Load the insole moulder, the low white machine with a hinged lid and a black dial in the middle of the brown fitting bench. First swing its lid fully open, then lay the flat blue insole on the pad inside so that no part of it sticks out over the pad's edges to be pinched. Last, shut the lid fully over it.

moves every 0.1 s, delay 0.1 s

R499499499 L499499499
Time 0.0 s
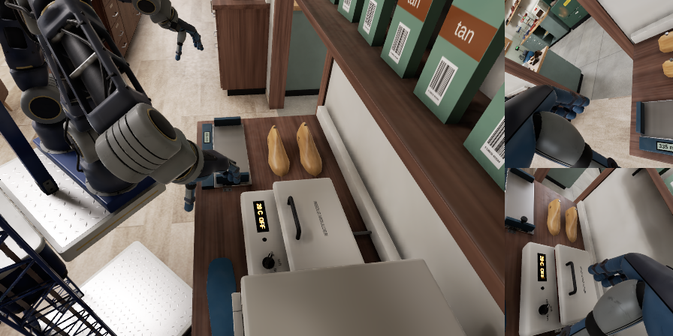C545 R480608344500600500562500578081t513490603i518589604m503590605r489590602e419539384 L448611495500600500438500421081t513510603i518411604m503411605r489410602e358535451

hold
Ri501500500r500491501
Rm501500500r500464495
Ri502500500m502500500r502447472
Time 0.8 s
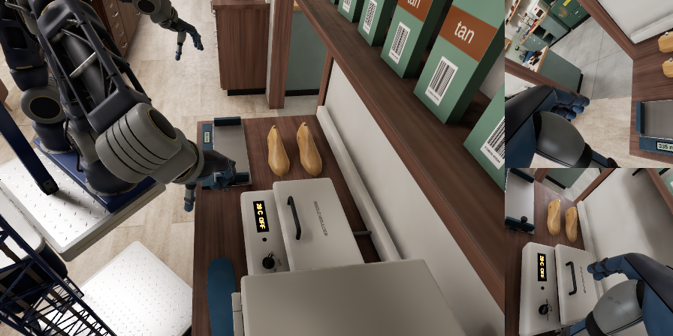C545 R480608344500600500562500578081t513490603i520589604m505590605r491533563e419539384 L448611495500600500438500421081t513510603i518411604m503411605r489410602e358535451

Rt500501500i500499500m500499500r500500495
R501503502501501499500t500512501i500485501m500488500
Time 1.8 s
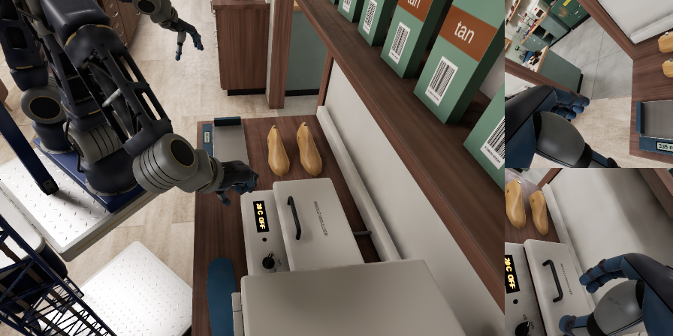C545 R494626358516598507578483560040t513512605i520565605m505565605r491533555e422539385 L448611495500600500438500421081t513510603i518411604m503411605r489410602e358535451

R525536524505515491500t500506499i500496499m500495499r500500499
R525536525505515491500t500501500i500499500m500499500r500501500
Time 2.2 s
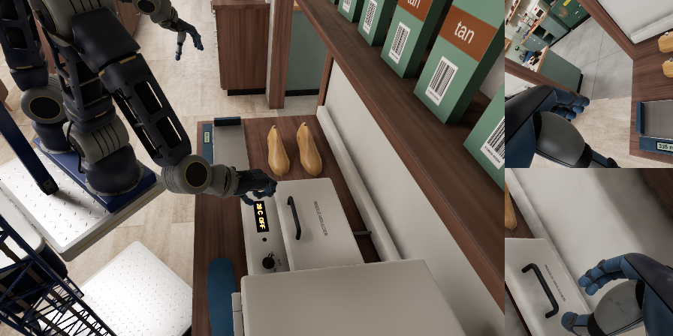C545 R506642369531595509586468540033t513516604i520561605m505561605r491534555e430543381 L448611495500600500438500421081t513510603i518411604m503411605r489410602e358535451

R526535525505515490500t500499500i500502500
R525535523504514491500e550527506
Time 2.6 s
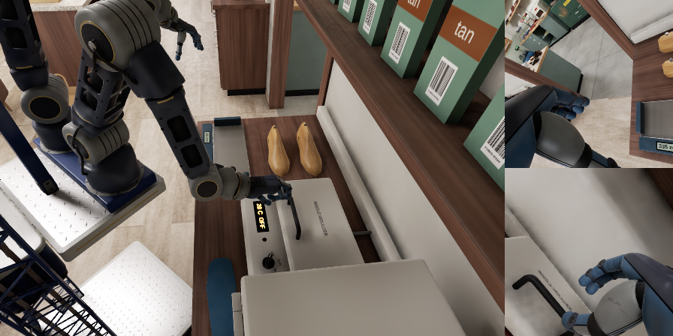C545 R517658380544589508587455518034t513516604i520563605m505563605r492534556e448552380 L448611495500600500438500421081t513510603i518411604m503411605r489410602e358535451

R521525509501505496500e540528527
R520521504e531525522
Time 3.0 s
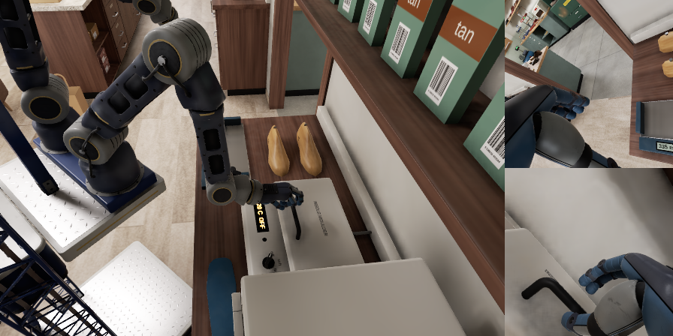C545 R527670385549587506586450510035t513516604i520563605m505563605r492534556e466564391 L448611495500600500438500421081t513510603i518411604m503411605r489410602e358535451

R511512501e514515512
R506506500
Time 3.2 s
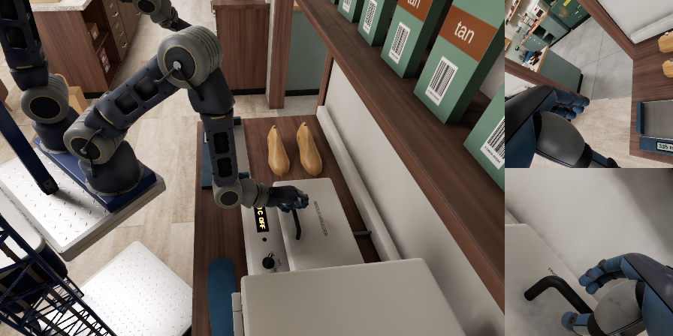C545 R531673385550587506586450510035t513516604i520563605m505563605r492534556e470568394 L448611495500600500438500421081t513510603i518411604m503411605r489410602e358535451

R502501500
hold
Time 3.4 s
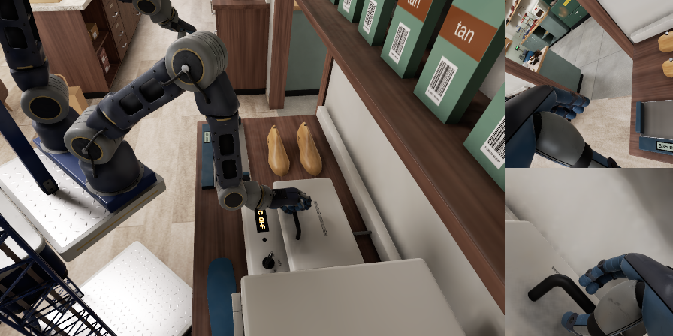C545 R533675385550587506586450510035t513516604i520563605m505563605r492534556e472571396 L448611495500600500438500421081t513510603i518411604m503411605r489410602e358535451

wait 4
R498498499 L498499500
hold
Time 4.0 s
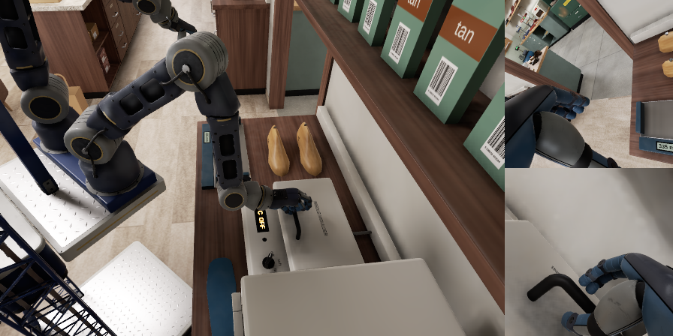C545 R533675385550587506586450510035t513516604i520563605m505563605r492534556e472571396 L448611495500600500438500421081t513510603i518411604m503411605r489410602e358535451

hold
hold
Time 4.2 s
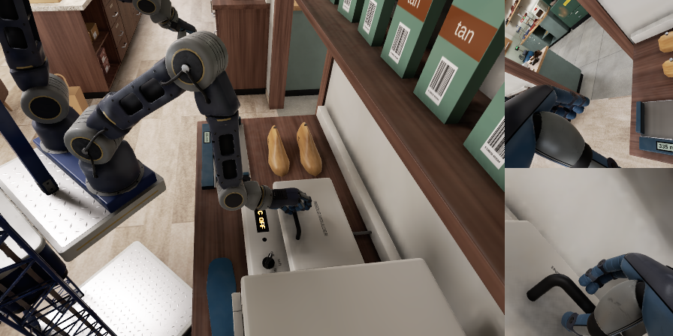C545 R533675385550587506586450510035t513516604i520563605m505563605r492534556e472571396 L448611495500600500438500421081t513510603i518411604m503411605r489410602e358535451

R502493499e498497508
R506487500500500501500e496493516
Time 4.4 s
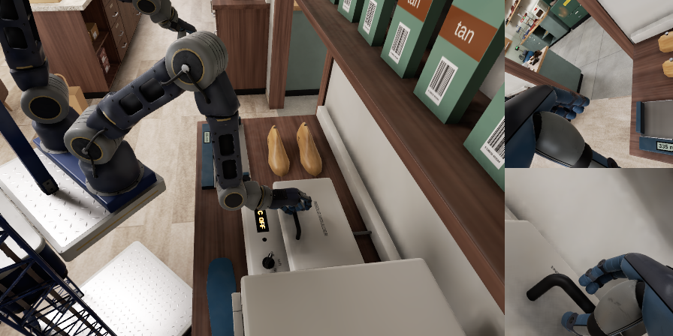C545 R533675385550587506586450510035t513516604i520563605m505563605r492534556e472571396 L448611495500600500438500421081t513510603i518411604m503411605r489410602e358535451

R510481501500500502500e493489519
R514476501500500502500e490486518
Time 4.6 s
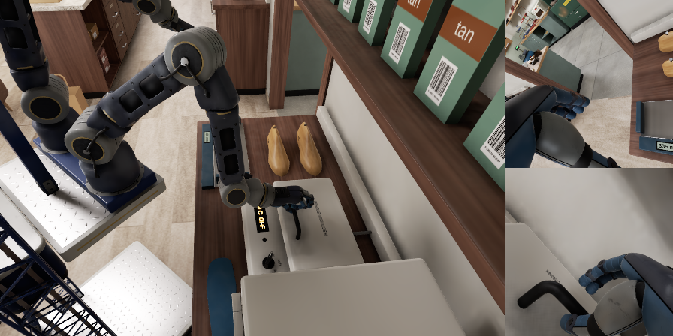C545 R534672385548587506587451510038t512513604i520563605m505563605r492534556e471569399 L448611495500600500438500421081t513510603i518411604m503411605r489410602e358535451

R522469502499500503500
R531464504499500504500t500506500
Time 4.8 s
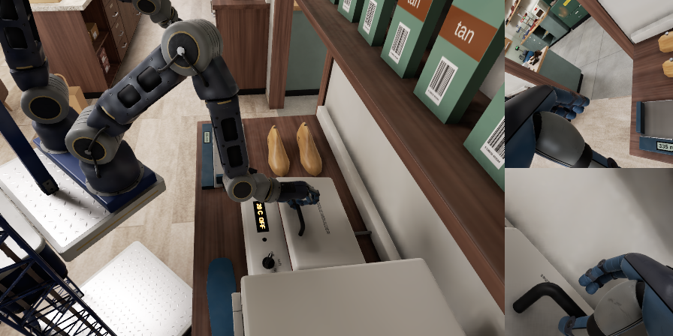C545 R538667386547588506588453510040t513510604i520563605m505563605r492534556e469567403 L448611495500600500438500421081t513510603i518411604m503411605r489410602e358535451

R540464504500500504500t500508500
R544468504500500504500t500509500
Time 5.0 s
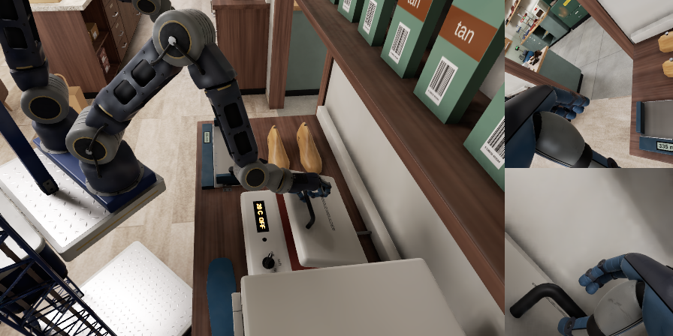C545 R545659386544590505589456510041t512510605i520563605m505563605r492534556e466563405 L448611495500600500438500421081t513510603i518411604m503411605r489410602e358535451

R544475504499500504500t500509500
R540481504499500503500t500509499
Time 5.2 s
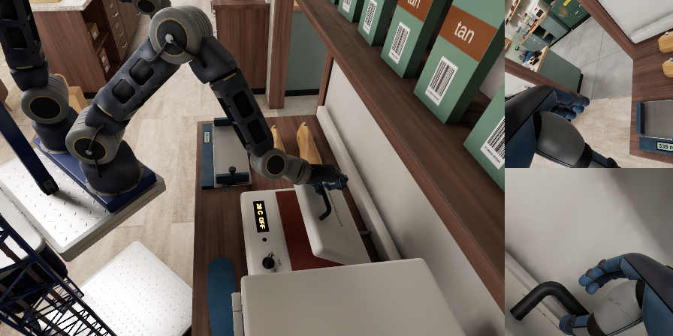C545 R555653387541591505591459510038t513513605i520563605m505563605r492534556e464561405 L448611495500600500438500421081t513510603i518411604m503411605r489410602e358535451

R532486503500500503500
R522487502500500502500e503503490
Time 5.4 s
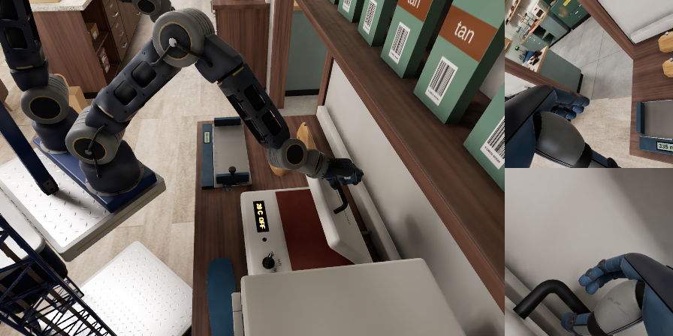C545 R563650389539592504592461511035t512516604i520563605m505563605r492534556e465562404 L448611495500600500438500421081t513510603i518411604m503411605r489410602e358535451

R501478499
R480469497
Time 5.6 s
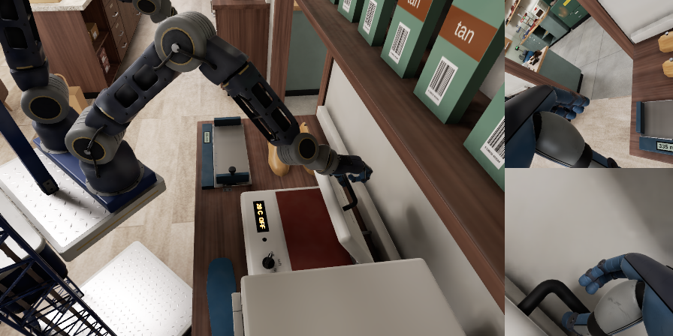C545 R567648389537593504592463511035t512516604i520563605m505563605r492534556e467564402 L448611495500600500438500421081t513510603i518411604m503411605r489410602e358535451

R466472496500500498500
R458486496500500496500t500499500
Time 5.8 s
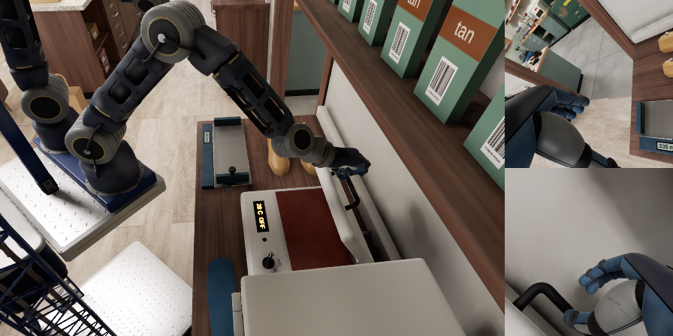C545 R561641388538592504592462510031t513520604i520563605m505563605r492534556e462559401 L448611495500600500438500421081t513510603i518411604m503411605r489410602e358535450

R453504497501500493500t500496501
R451518496502500491500t500495501e492494502
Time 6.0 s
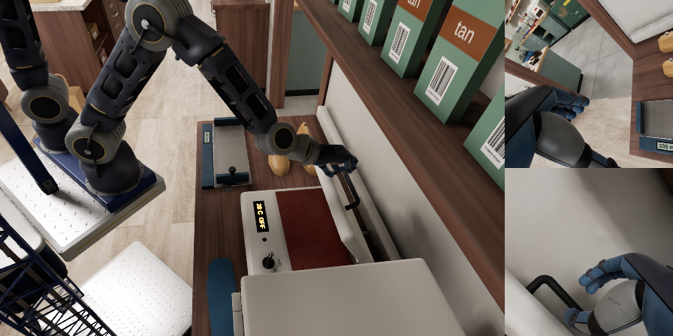C545 R552639388542591505590458510031t513520604i520563605m505563605r492534556e456554403 L448611495500600500438500421081t513510603i518411604m503411605r489410602e358535451

R451524494501500491500e500501497
R455526494501500490500e509507495 L499499499
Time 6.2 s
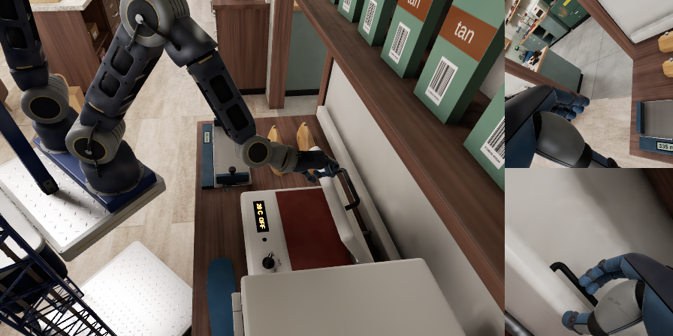C545 R542644387548588506587452510034t513516605i520563605m505563605r492534556e454552404 L448611495500600500438500421081t513510603i518411604m503411605r489410602e358535451

R477531497501500490500e526521495
R501534500501500491500
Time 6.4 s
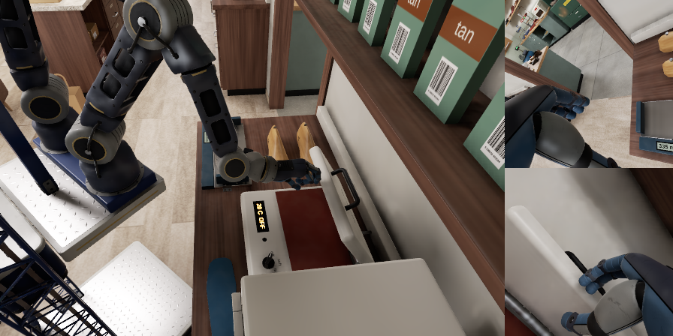C545 R533650386555584506583445509035t513516605i520563605m505563605r492534556e455553403 L448611495500600500438500421081t513510603i518411604m503411605r489410602e358535451

R519521502501500494500
R528503502501500496500
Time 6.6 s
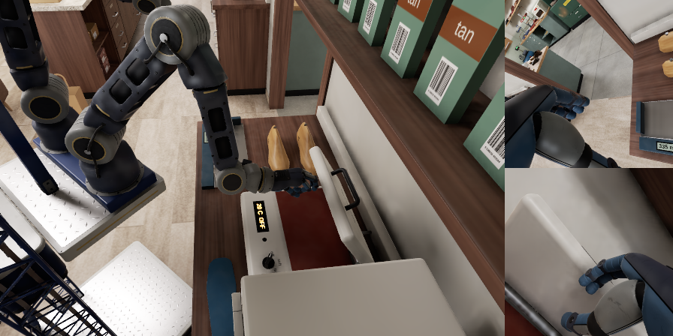C545 R536657386559580506580440509035t513516605i520563605m505563605r492534556e463560402 L448611495500600500438500421081t513510603i518411604m503411605r489410602e358535451

R535489504
R539484504
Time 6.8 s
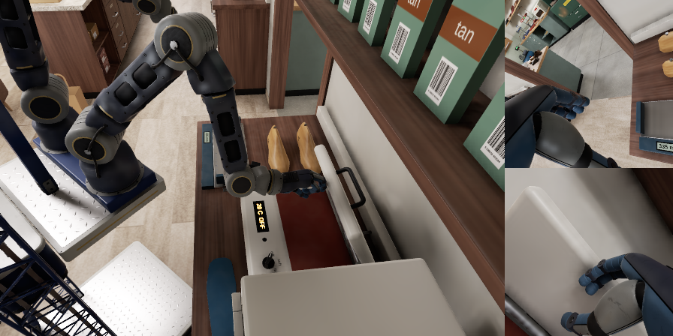C545 R543656387561579507578438509034t513516605i520563605m505562605r492534556e467564402 L448611495500600500438500421081t513510603i518411604m503411605r489410602e358535451

R539486504m500502501
R535490503
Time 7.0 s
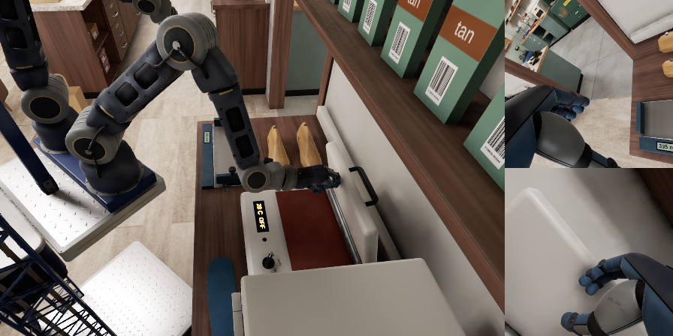C545 R552653388561579507578438509034t513516605i520563605m505561605r492534556e467564404 L448611495500600500438500421081t513510603i518411604m503411605r489410602e358535451

R527494503m500503501
R520496502m500503501e505506499
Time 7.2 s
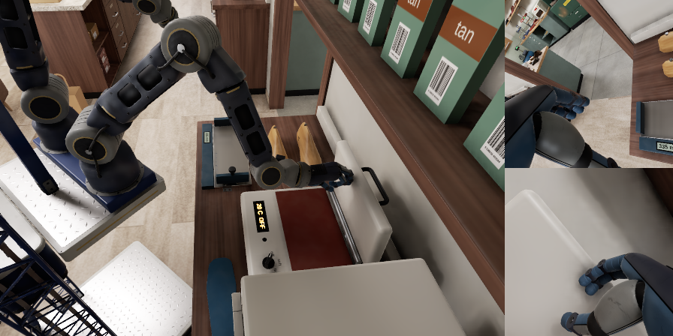C545 R559652389561579507578438509034t513515605i520563605m505562605r492534556e469566405 L448611495500600500438500421081t513510603i518411604m503411605r489410602e358535451

R515499501m501504501e505506498
R514499500e505506499
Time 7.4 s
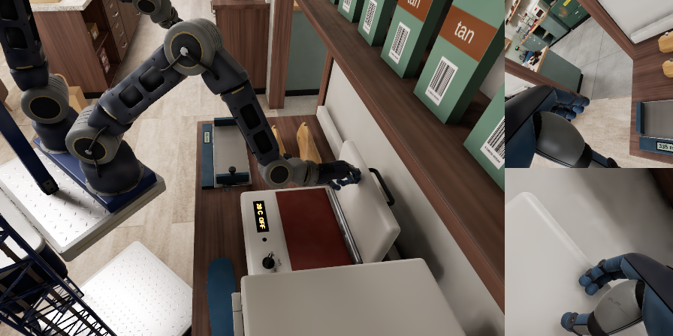C545 R563651389561579507578438509035t513515605i520563605m505562606r492534556e470567405 L448611495500600500438500421081t513510603i518411604m503411605r489410602e358535451

R513500501m500503500
R510500501
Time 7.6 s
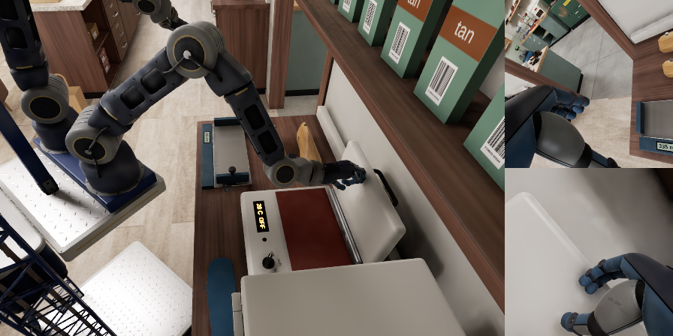C545 R567651389561579507578438509035t513515605i520563605m506563606r492534556e471569404 L448611495500600500438500421081t513510603i518411604m503411605r489410602e358535451

R505500500
hold
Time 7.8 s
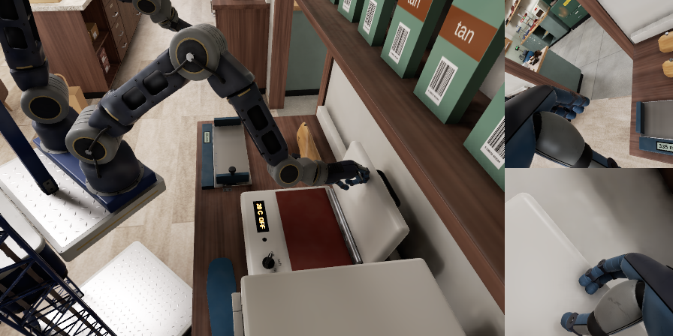C545 R568651390561579507578438509035t513515605i520563605m505562605r492534556e472570404 L448611495500600500438500421081t513510603i518411604m503411605r489410602e358535451

hold
hold
R493500499t500489500i500511500m500517500
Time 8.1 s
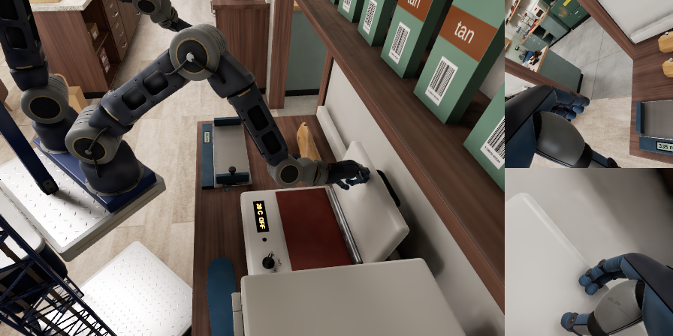C545 R568651390562578507578438509034t513515605i520563605m505562605r492534556e472570404 L448611495500600500438500421081t513510603i518411604m503411605r489410602e358535451

R484500498t500478499i500523500m500532498
R471500495500500501500t500480500i500520500m500528498
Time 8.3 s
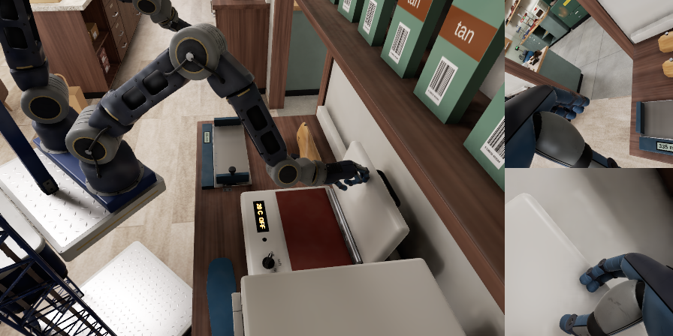C545 R567652390562578507578438509049t513510605i520570606m505572606r492534556e472570405 L448611495500600500438500421081t513510603i518411604m503411605r489410602e358535451

R460501491500500502500m500510499
R456505485499500505500m500497501
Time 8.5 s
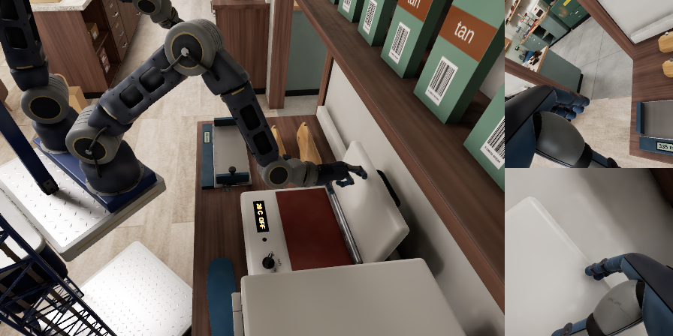C545 R560652388561579507578439509081t512495605i520585606m506592604r492534556e470567404 L448611495500600500438500421081t513510603i518411604m503411605r489410602e358535451

R455509480499501507500t500499500e487486488
R456511476500501509500
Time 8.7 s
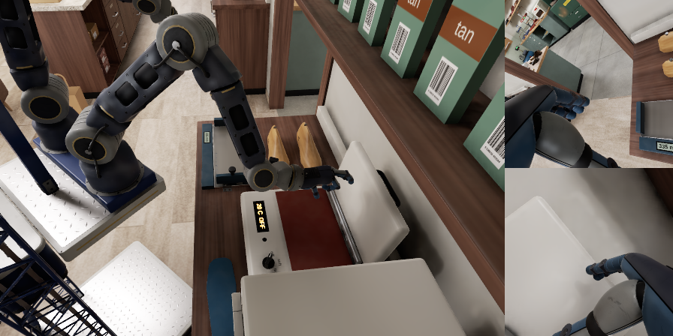C545 R550654385558581506581442509081t513493604i520586605m505588605r492534556e467564404 L448611495500600500438500421081t513510603i518411604m503411605r489410602e358535451

R458512474500501510500
R459514473499501510500m500499500
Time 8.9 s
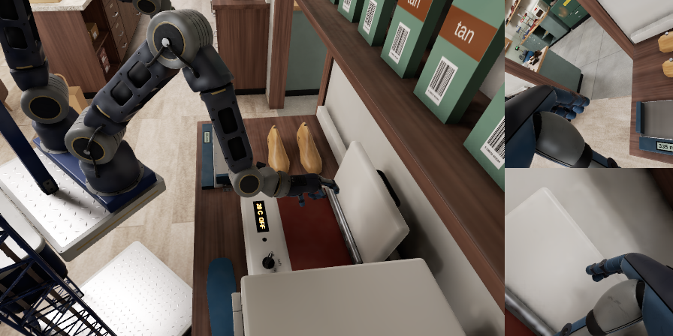C545 R541656379552585506585448508081t512493604i520586605m505587605r492534556e464561400 L448611495500600500438500421081t513510603i518411604m503411605r489410602e358535451

R460514472499501510500
R460514472500501511500e492496482
